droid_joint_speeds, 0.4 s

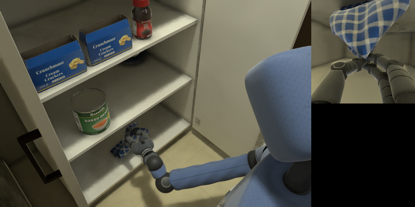R joints 16 27 -60 104 71 -37 -79, 797 -189 306, 94 -26 -20, 27 96 2, 0, tips 0 -1 174, 15 16 175, -15 5 178. Torso joints 246. Camera 40 305 1383, 54 -47 -70, -68 -74 -3

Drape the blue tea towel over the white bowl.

[-0.47, -0.09, 0.45, 0.50, 0.01, 0.22, -0.58, 1.00, 0.000, 0.000, 0.000, 0.000, 0.000, 0.000, 0.000, 0.000, 0.000, 0.003]
